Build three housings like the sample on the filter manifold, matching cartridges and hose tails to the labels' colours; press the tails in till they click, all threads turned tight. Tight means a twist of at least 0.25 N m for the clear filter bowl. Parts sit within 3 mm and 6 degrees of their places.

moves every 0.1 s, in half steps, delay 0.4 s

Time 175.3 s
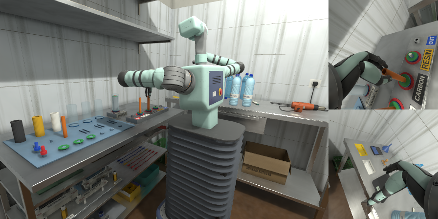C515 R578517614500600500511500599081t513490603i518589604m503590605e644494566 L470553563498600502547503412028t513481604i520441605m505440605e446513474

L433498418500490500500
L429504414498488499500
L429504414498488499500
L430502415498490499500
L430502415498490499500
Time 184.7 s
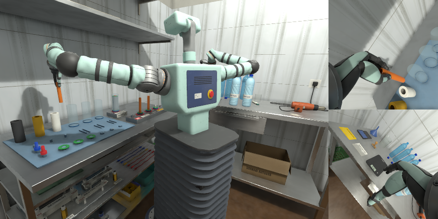C515 R596517585500600500536500593081t513490603i518589604m503590605e647494521 L350527477500600500568500427011t513473604i520452605m505449605e413497406

hold
hold
hold
hold
L520498513500502500500t501487496i499503499
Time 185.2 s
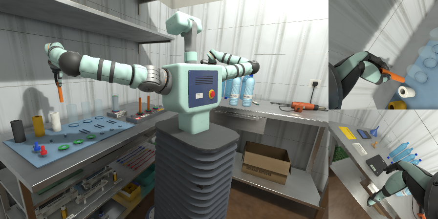C515 R595517585500600500536500593081t513490603i518589604m503590605e647494522 L350527477500600500568500427011t512474604i520452604m505449605e413497406

L538500528500506500500
L559500545500510500500t501486495
L575500559500510500500t501484494i499504498m500510495
L583500565500512500500t502483494i499506498m499511495
L587502566501514498500t502482493m499512494
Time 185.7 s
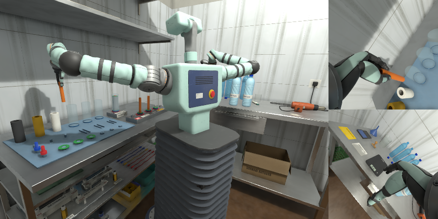C515 R596517585500600500536500593081t513490603i518589604m503590605e647494522 L354527480500600500567500425011t512474605i519452604m505449605e413497405

L587502566501514498500
L585502566500512500500
L585504566501512498500
L585502566501512498500
L585502566501514498500
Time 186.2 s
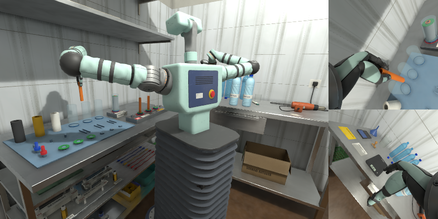C515 R596517585500600500536500593081t513490603i518589604m503590605e647494522 L376528498500600500558500418010t513473604i519452605m505449605e412498410

L587502566501514498500
L585502566502512501500
L585504566502512501500
L585508566501512498500
L583512565501514498500
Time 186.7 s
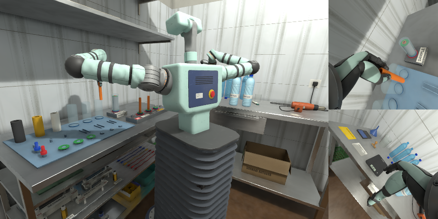C515 R596517585500600500536500593081t513490603i518589604m503590605e647494522 L399530517500600499548499412010t513473604i519452605m505449605e409501424

L583514565500514500500
L583514565500512500500
L584516563503512499500
L582518562503512499500
L584516563500512500500t500483494
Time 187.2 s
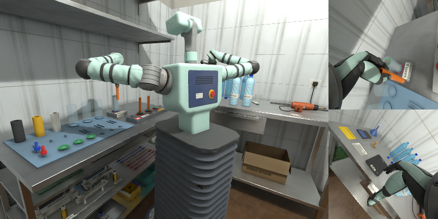C515 R596517585500600500536500593081t513490603i518589604m503590605e647494522 L422533536500600499537499407010t513473604i519452605m505449605e410503444

L583516565500512500500
L581516564503514499500
L582516562503514499500
L582516562502512501500
L582516562502512501500
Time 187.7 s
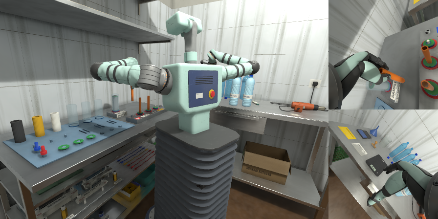C515 R596517586500600500536500593081t513490603i518589604m503590605e647494522 L445539555500600499526499403010t513473604i519452605m505449605e417506466

L581516564503512499500
L581516564503512499500
L576518560503512499500
L567520551502510501500
L546524535502508501500
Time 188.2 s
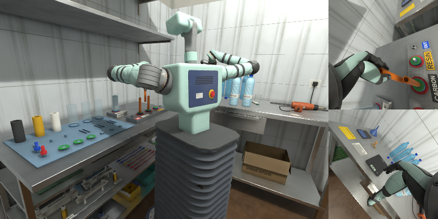C515 R596517586500600500536500593081t513490603i518589604m503590605e647494522 L468544573500600499514499401010t513473604i519452605m505449605e433509486

L525524518
L508514506
Lt499489497i500503499m500509496
hold
hold
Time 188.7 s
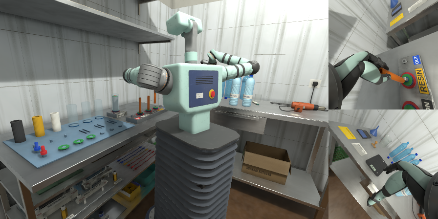C515 R596518586500600500536500593081t513490603i518589604m503590605e647494522 L484551586499600499506499400010t513473604i519452605m505449605e449513497

Lt500488496
hold
hold
L496496494
hold
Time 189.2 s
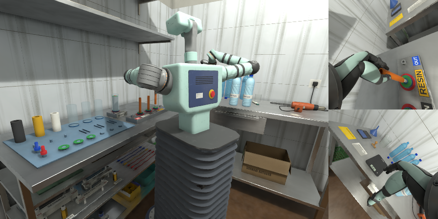C515 R596517586500600500536500593081t513490603i518589604m503590605e647494522 L484551586500600500506500400011t512474604i520452605m505449605e449513497

hold
hold
L503502497503500499500
L505506498504500500500
L503504497
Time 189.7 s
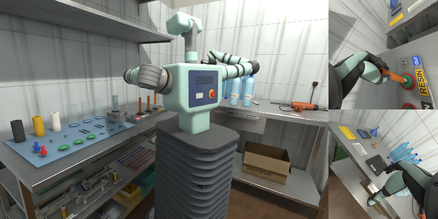C515 R596517586500600500536500593081t513490603i518589604m503590605e647494522 L483551586500600500506500400011t512474604i520452605m505449605e449513497

L502498496
hold
hold
L499502497
L497508497
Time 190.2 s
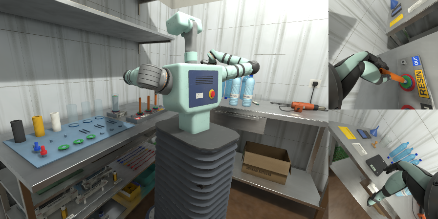C515 R596517586500600500536500593081t513490603i518589604m503590605e647494522 L484553586500600502506502400011t512474604i520452605m505449605e448515497

hold
hold
hold
L501508498498500499500t501488497
L501518498496500500500
L500518496
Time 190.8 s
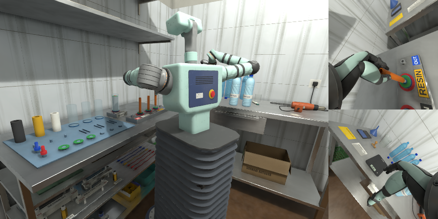C515 R596517586500600500536500593081t513490603i518589604m503590605e647494522 L484554586500600502506502400011t512474604i520452605m505449605e448515497

L500512496
L499506497503500499500
hold
L500498496502500501500
hold
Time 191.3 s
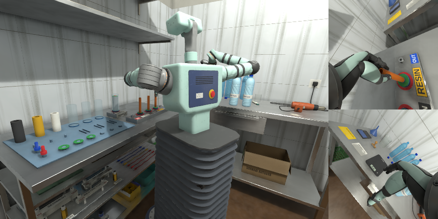C515 R596518586500600500536500593081t513490603i518589604m503590605e647494522 L484558586500600500506500400011t513474604i520452605m505449605e449517497

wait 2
Lt500494498i499502499m500505498
Lt500501500i500501500m500501500
Li500499500m500499500
Lt500501500i500498500m500498500
Lt500501500i500497500m500497500
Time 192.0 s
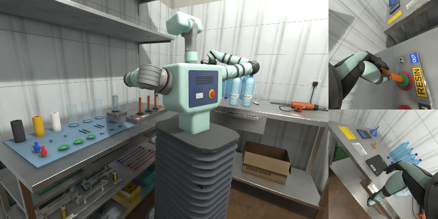C515 R596517586500600500536500593081t513490603i518589604m503590605e647494522 L484559586500600501506501400013t513476605i520452605m506449605e449518497

L499494497500502500500t500502500i500497500m500497500
L499476497t500508500i500490501m500492500
L500458496t500512500i500485501m500487500
L498450495t500516500i500481501m500483500
L491450490500498500500t500513500i500485500m500487500
L474460475500496500500e470478483
L453474458500494500500e448484469
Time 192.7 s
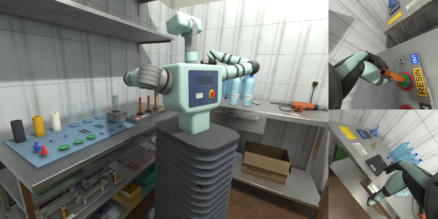C515 R596517586500600500536500593081t513490603i518589604m503590605e647494522 L484555586500600501505501400029t513482605i520442606m506440606e449516497

L434486441500490500500e432494455
L423496431500488500500m500499500e426500444
L418500429500488500500
L418502429498488499500
L418502427498488499500
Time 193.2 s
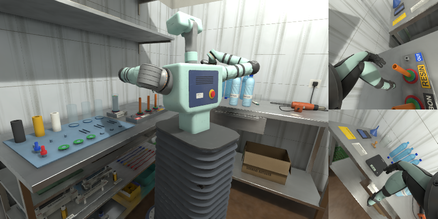C515 R596518586500600500536500593081t513490603i518589604m503590605e647494522 L474546578499600501510501401056t513495605i520427606m506427606e438511490

L418502427498488499500
L418502427498488499500
L418502429498488499500
L418502429497488501500
L418502427497488501500
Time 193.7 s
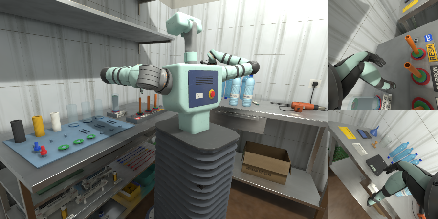C515 R596517586500600500536500593081t513490603i518589604m503590605e647494522 L452547559500600502521502402057t513496605i520427606m506426606e420511470

L418502427500488500500
L418502429500488500500
L418500429498488499500
L418500429498488499500
L419502430500488500500
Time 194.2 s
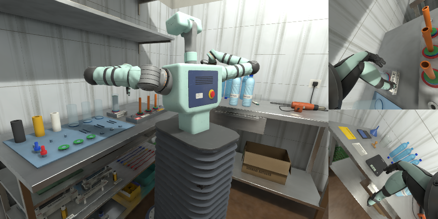C515 R596517586500600500536500593081t513490603i518589604m503590605e647494522 L430548539500600501532501405057t513496605i520427606m506426606e410511447

L422502429499490502500
L420500428499490502500
L419500430500488500500
L419502430498488499500
L419502430498488499500
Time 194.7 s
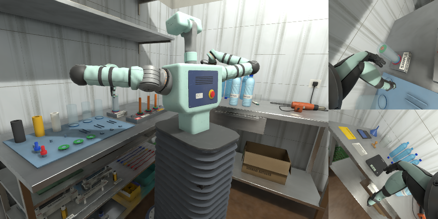C515 R596517585500600500536500593081t513490603i518589604m503590605e647494522 L408549520500600501542501409057t513496605i520427606m506426606e408508424

L419502430499488502500
L421500430499488502500
L421500430500488500500
L421500430500488500500
L421500430499488502500
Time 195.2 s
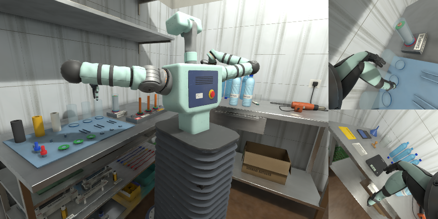C515 R596517585500600500536500593081t513490603i518589604m503590605e647494522 L385551501500600500552500414057t513496605i520427606m506426606e411504408

L419502430499488502500
L419504430500488500500
L423506431500488500500
L430516436497488501500
L439528445497490501500
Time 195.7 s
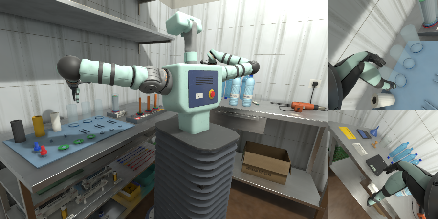C515 R596517585500600500536500593081t513490603i518589604m503590605e647494522 L363552482500600500561500421057t513496605i520427606m506426606e414501400

L461532465499494502500
L481532483
L494518493499498502500
hold
L504496500
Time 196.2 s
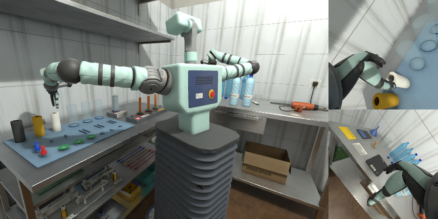C515 R596517585500600500536500593081t513490603i518589604m503590605e647494522 L345558467501600500568500427057t513496605i520427606m506426606e414505400

hold
hold
hold
hold
L504496502
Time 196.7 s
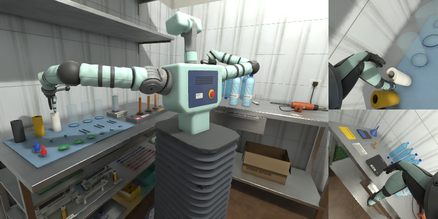C515 R596517585500600500536500593081t513490603i518589604m503590605e647494522 L344560466500600500568500427057t513496605i520427606m506426606e414506400

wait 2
L503498499
hold
L503506499
L503518499
L503530499e498508504
L503534499e498508505
L501530498
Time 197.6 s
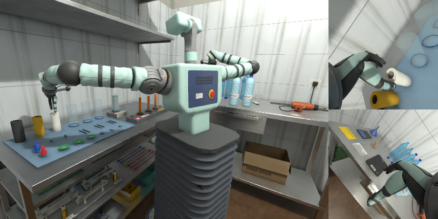C515 R596517585500600500536500593081t513490603i518589604m503590605e647494522 L345561466500600500569500427057t513496605i520427606m506426606e414506400

L501524498
L503514499
hold
hold
hold
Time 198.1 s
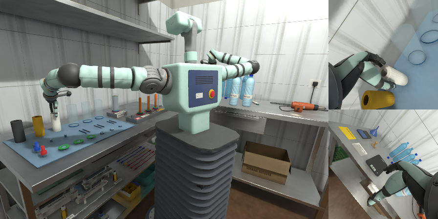C515 R596517585500600500536500593081t513490603i518589604m503590605e647494522 L345569466500600500568500427057t513496605i520427606m506426606e413509401

Lt500495500i500504500m500506500
Lt500490500i500510500m500511500
Lt500489500i500511500m500512500
Lt500490500i500511500m500513500
Lt500490500i500506500m500506500
Lt500502499i500506499m500500499
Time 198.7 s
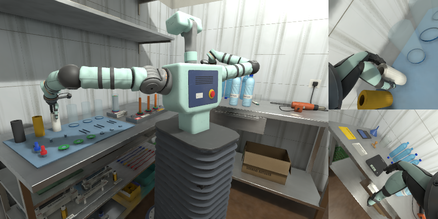C515 R596517585500600500536500593081t513490603i518589604m503590605e647494522 L345571466500600500568500427048t513492605i520431606m506431606e413510402

Lt500495499i500503499m500504498
L501498498t501484496i499508498m499510496
Lt502472493i498511497m499514496
Lt502471492i498512497m499513496
Li499514496m500514495
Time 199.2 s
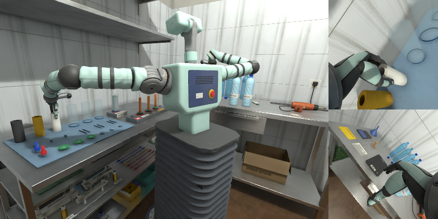C515 R596517585500600500536500593081t513490603i518589604m503590605e647494522 L345571466500600500568500427036t513488605i520440605m506438605e413510402

hold
hold
Lt502472492
hold
L503486499
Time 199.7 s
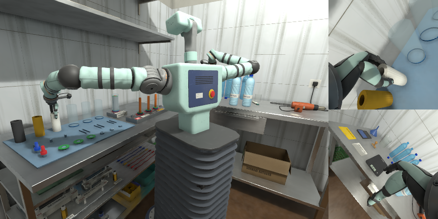C515 R596517585500600500536500593081t513490603i518589604m503590605e647494522 L345571466500600500568500427033t513486604i520441605m506440605e413510402

L503466499
L507444503
L516424507500502500500
L523408512
L527398514500502500500
